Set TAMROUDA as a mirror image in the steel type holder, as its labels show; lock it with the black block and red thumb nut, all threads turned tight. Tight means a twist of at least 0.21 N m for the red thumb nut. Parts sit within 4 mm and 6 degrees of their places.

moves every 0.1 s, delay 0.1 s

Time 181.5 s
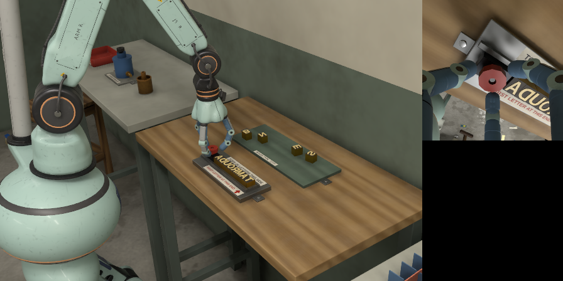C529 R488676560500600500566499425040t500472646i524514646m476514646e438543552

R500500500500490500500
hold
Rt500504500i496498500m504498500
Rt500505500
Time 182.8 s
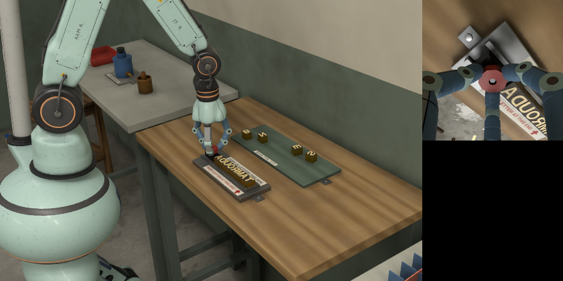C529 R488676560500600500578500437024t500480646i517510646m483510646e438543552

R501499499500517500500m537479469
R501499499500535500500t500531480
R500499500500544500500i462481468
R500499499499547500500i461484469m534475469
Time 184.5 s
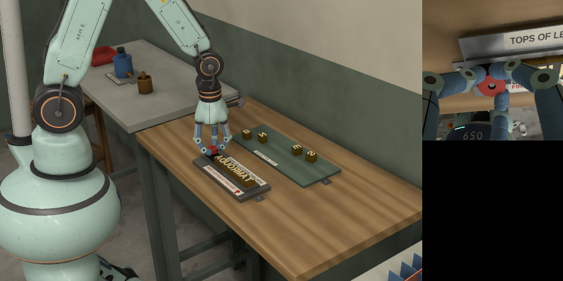C529 R489676560500600500478500402020t500483644i514496642m491521644e439543552

R495499499500517501500t502528482i461512477
R495499499500507501500t502527482
Rt502527482
Rt502527482
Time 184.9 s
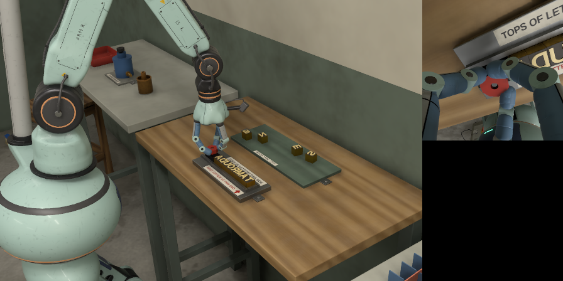C529 R489677561500600501458501409020t500485643i514493641m497523642e439543552

R495498498499501500500t502527482
R495498498499509500500t502527482
R495498499500517501500t502527482
R496498498500522501500t500526483i467496476m521466474
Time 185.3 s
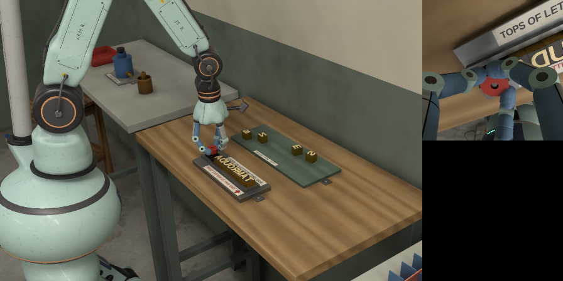C529 R489677561500600501450501413020t500485643i514492641m499523641e439543552

R496498498499522500500
R495498498499515500500
Ri474502482m511469481
hold
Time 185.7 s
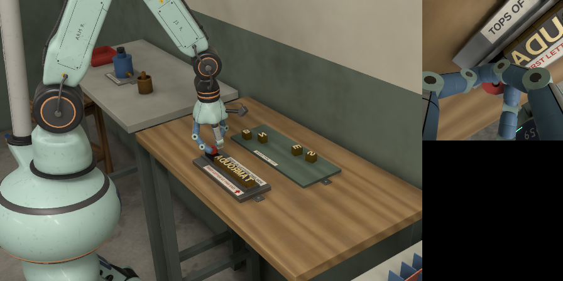C529 R488677561500600501430501429020t500483644i508486637m509520636e439543552

hold
R497499498499510500500
R498499498499521500500
R498498497500525500500
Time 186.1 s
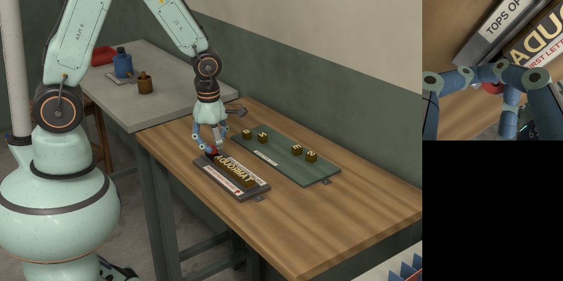C529 R488677561500600500423500437021t500483644i508486637m511518635e439543552

R498498497500525501500m506472485
R498498497499516501500t500534480i470502481m509470483
Rm509470483
Rt500536478i469502481m510470482
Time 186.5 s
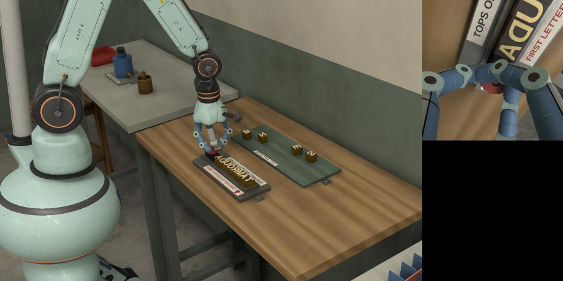C529 R489677561500600501408501460021t500482646i508485636m513517635e439543552

R497499498500501501500t500538476i467501479m512469480
Rt500539475i466500478
Rt500540474i466500476m511470480
R499500499500500500500t500539473i464497473m509481485
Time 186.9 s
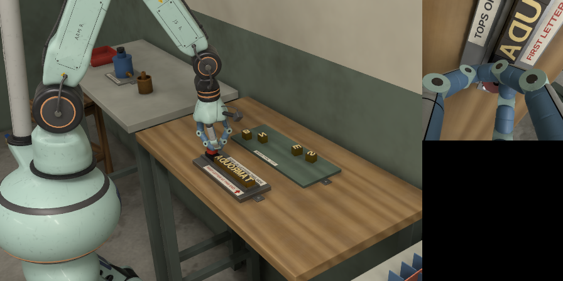C529 R489676561501600501408501461015t500485648i508487639m515504633e438543551

hold
Ri463496471m511481483
hold
R500500500500500500500i463495470
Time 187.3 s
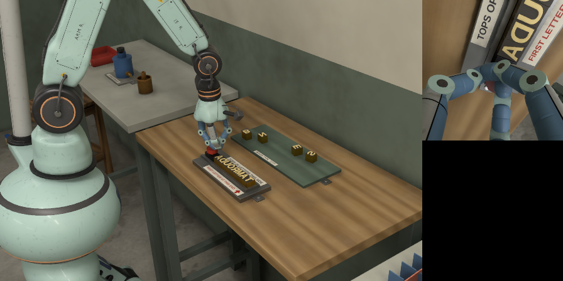C529 R490676561502600502408502461012t500487648i508488641m515504634e438543551

hold
hold
Rt500534474i464495470m511481481
R500500500500500500500i464496470m510482481
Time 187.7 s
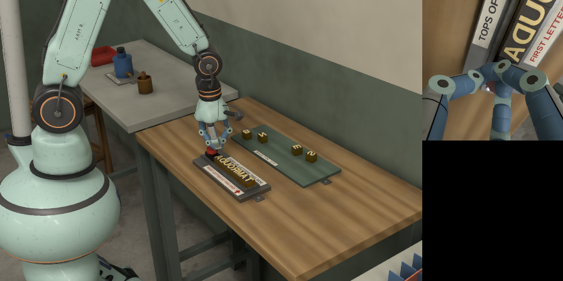C529 R490676561502600502408503462011t500489647i509489641m515505634e438543552

Rt500533475i465496470
Rt500532475m509483481
Rt500529476i466497470m508484482
Rt500528477
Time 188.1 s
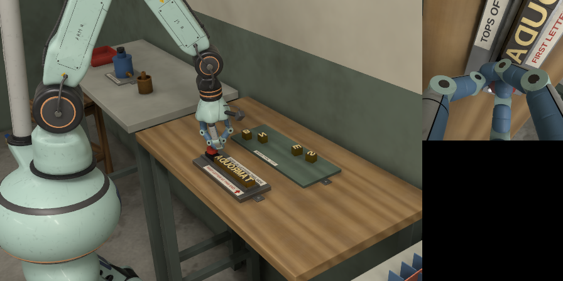C529 R491676561503600502407503463009t500493645i509489639m515505632e439543552

Ri468496472m508487483
Rt500519485i474499480m503491490
Rt500498497i494510497m484502504
Rt500479503i516522506m465513512
Rt500476504i522525508m462516513
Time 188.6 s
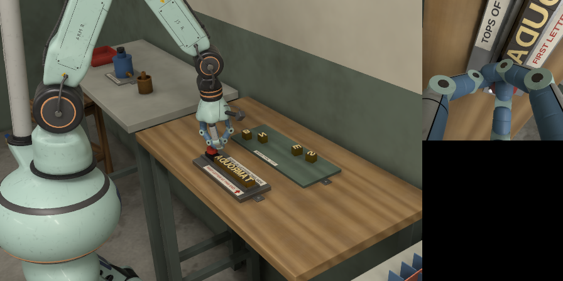C529 R491676561502600502407503463005t500492643i511492638m507506633e439543552

Rm470514510
Rt500492501i514516505m474509509
Ri503507501m477509509
Rt500501500i497502500m477508510
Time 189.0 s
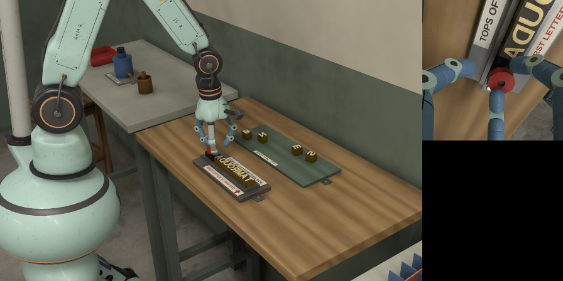C529 R491675561502600502407503462040t500470647i531516646m486513639e438543551

Ri496499500m476507511
Ri496498500m475507510
Rt500501499i497498500m474506510
R498507501499498500500m473506509
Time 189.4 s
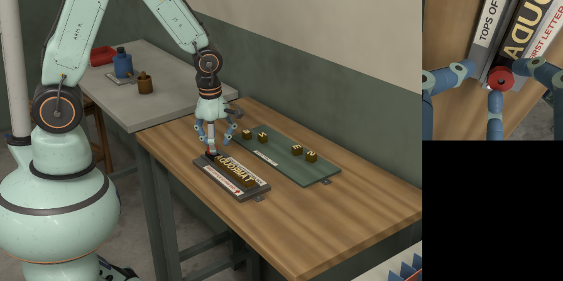C529 R491674561502600502407503462039t500471647i527516646m482513643e437542551

R495508499498483502500i498499500m473505508
R490510498498465502500
R492504498500456501500i499499500m505499498
R495499498500454500500t500501500m516497496
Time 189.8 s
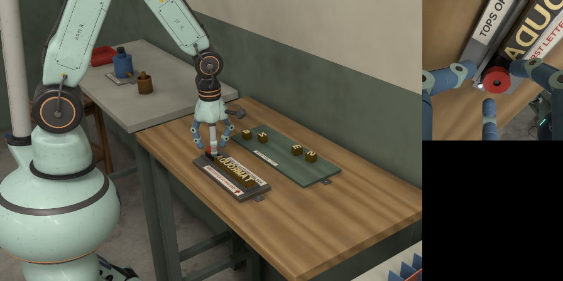C529 R488676560499600500426500433053t500472646i525515646m457518651e438543552

R498499499500455500500i499499500m517496496
R499500500501456500500
R499500500501455500500
R499500499500456500500
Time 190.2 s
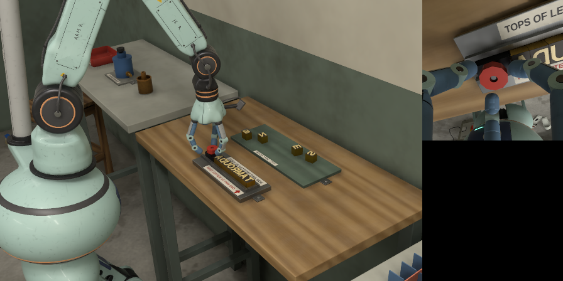C529 R487676560499600500484500401040t500472646i524514646m475514647e438543551

R499500500500454500500
R499500500501454500500
R499500500501455500500
R499501500500457500500
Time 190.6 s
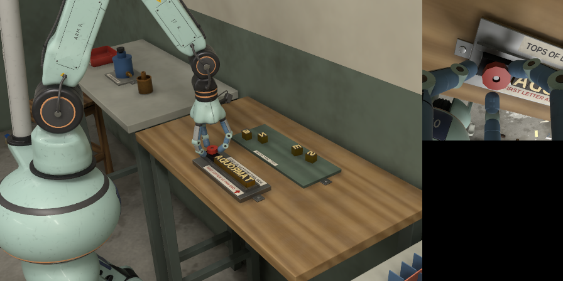C529 R487676560500600500550500413040t500473646i524514646m475514647e437542551

R499501500500470500500
R500500500500487500500i499499500
hold
R500500500t500503500i500499500m504498499
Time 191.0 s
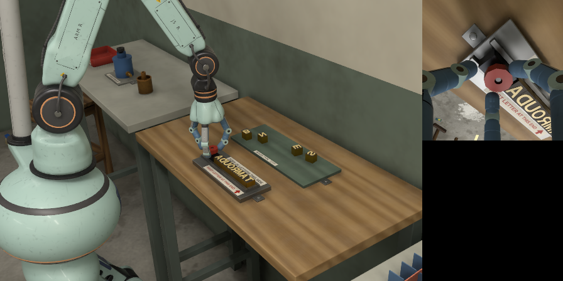C529 R487676560500600500577500436040t500473646i524515647m475514647e437542552

Rt500505500i501500500m505497500
Rm505498500
Rt500505500m504498500
Rt500505500m505497500
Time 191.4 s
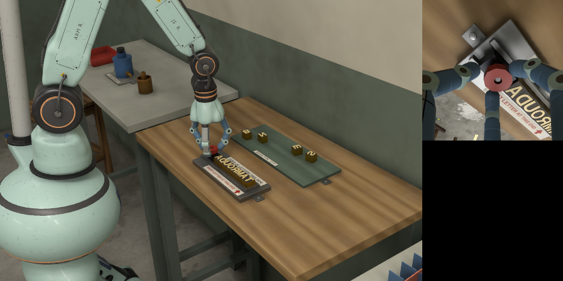C529 R487676560500600499577500436034t500477646i525515647m480512647e437543552

Rt500505500m505497500
Rt500505500m505497500
Rt500505500m501500500
Rt500505500
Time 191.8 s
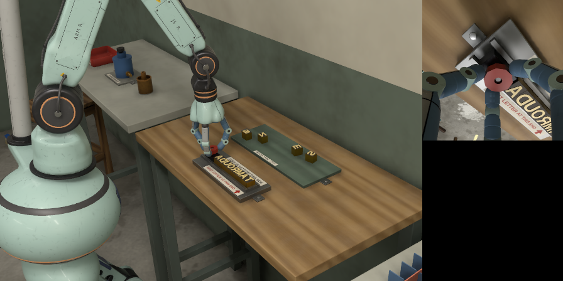C529 R486676560500600499577500436027t500483647i525515647m484509647e437542552

Rt500509496i487493495m514492493
Rt500519489i474485486m527484482
Rt500523485i469482481m532482476
R500500500500501500500t500522486i471483482m530483477
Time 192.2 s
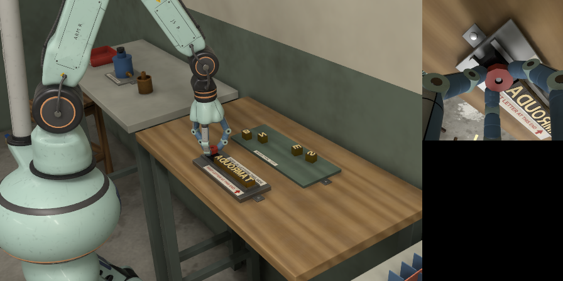C529 R486676560500600499577500436022t500486646i523514646m486507646e438543552

R500499500500516500500t500523485i469482481m531483476
R501499500500534500500m532483476
R501499500500544500500m530482477
R502499500500547500500t500525483i462486477m530478473
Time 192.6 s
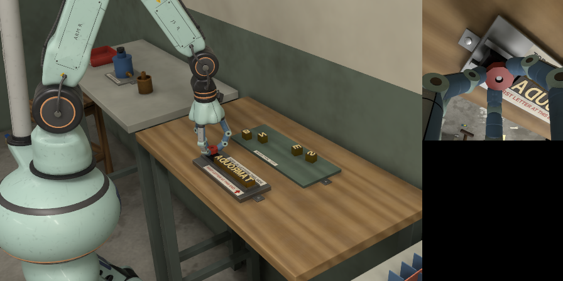C529 R486676560499600500553500415022t500486645i527508646m490510646e438543551

R503499500499548500500t500528480i455489472m529474470
R504499500499548499500t500529479i451493470m527471469
R503500499501481500500t500528480i453492472m526473469
R504499498m523472471
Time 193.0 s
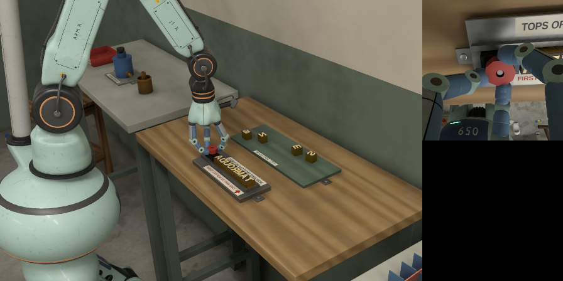C529 R484677560499600500498500400023t500489643i533496643m500515642e438543552

hold
Ri454489472m528475469
hold
R503500500500506500500
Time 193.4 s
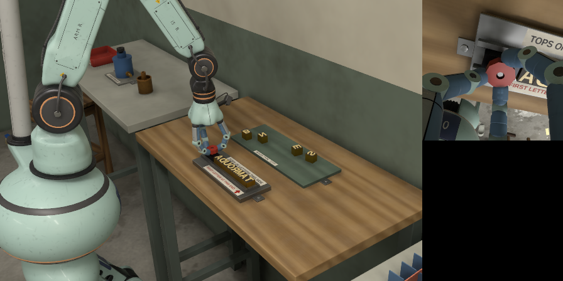C529 R485677560498600500527501404022t500488644i532500644m496513643e438543551

R503500500500517500500i455487472m529476469
R503499500499524500500
R504499500499527500500
R505499499500521499500i453493474m524475472
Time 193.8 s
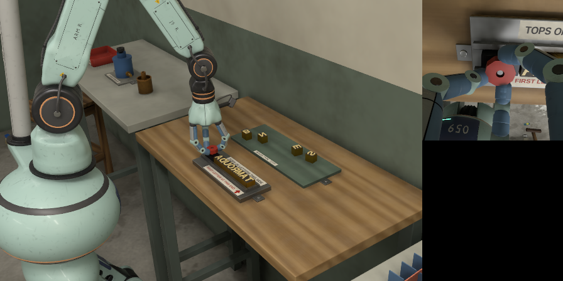C529 R484677560498600500495500400024t500489643i534493643m502515641e438543552

R505499499500510499500t500526482i451498474m520472473
hold
R506498497
hold
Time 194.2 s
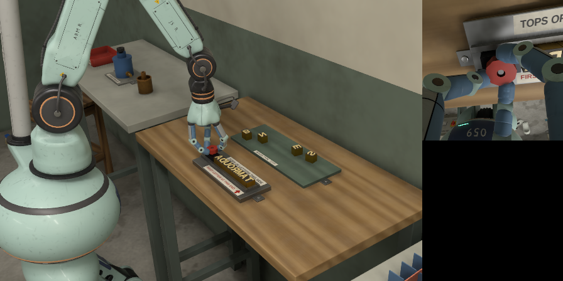C529 R484677561498600501487500401024t500491643i534493643m504516641e438543552

R501500499500500500500
hold
hold
hold
R500500500500500500500
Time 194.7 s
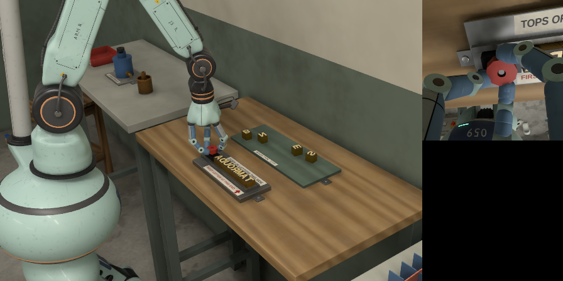C529 R484677561499600501487501401024t500491643i534493643m504516641e437542552

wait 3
Rt500521484i453495474m520473474
Rt500511492i459498483m512478484
Rt500493501i476507496m493490499
Rt500480504i491515503m476500505
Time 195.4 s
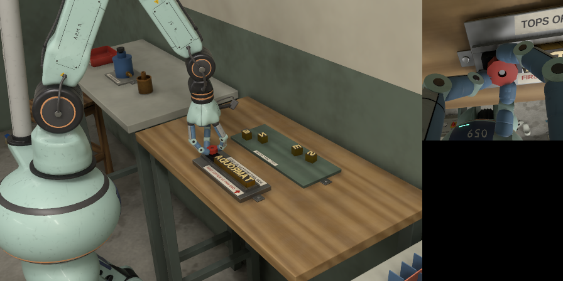C529 R484677561499600501487501401024t500492642i534493643m504517641e437542552

Rt500479505i493518504m472502506
Rt500481504i493519504m474506505
Rt500493501i493518502m487500502
Rt500500499i491516501m496497501
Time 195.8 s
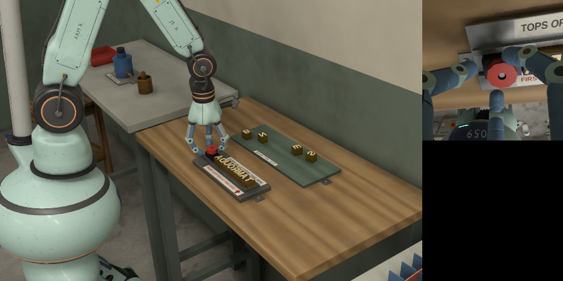C529 R485677561499600501487501401048t500469647i534503646m476518647e437542552

R497500497t500503499i489516500m501497500
R500494496i486513499
R502486495499502501500i485514499
R502475497i486512497
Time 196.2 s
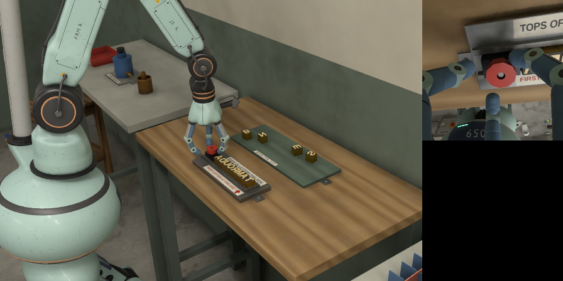C529 R485675560499600501487501401045t500471646i527517647m475515647e435541551

R501466502t500492500i503505499m493503499
R501457507500500500500t500484501i517503501m486508500
R501452511500500499500t500485500
R501457512i513499501m491505500
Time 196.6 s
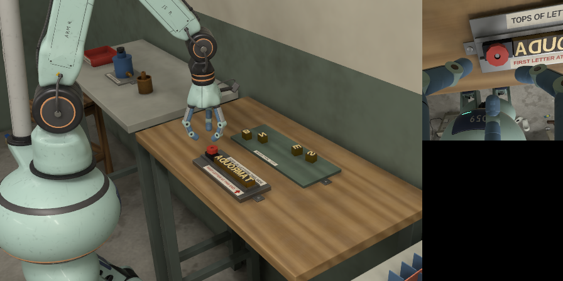C529 R486659562499600501486500401062t500460647i530524646m467519647e422536548

R501466510499500500500i506499500
R501478507
R501488503500500500500
hold
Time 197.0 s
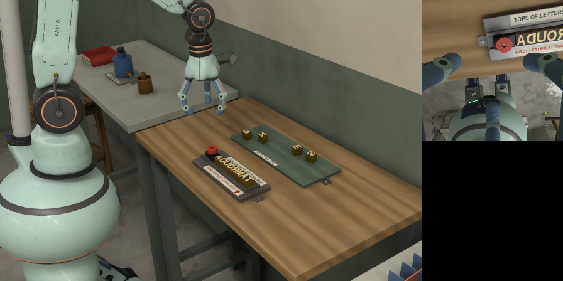C529 R486646566500600500486500401074t500455646i539523647m461523647e416535547

R500499500
hold
R500500500
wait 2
R500500499500497500500t500507500i494496500m506496500
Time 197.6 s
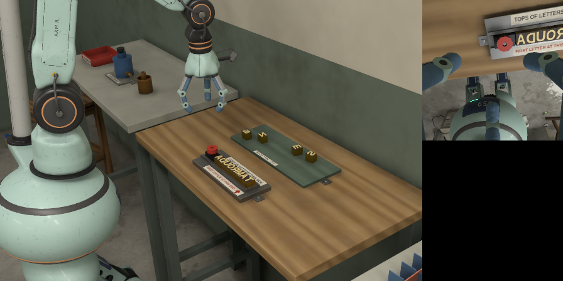C529 R486645566500600500486500401075t500455646i539523647m461523647e416535547

R500500499500494500500t500512500i489494500m510494500
R501500498500490500500t500512500i489494500m510494500
R502500497500485500500t500508500m507496500
R502501496500480500500t500509498i488493496m512493497
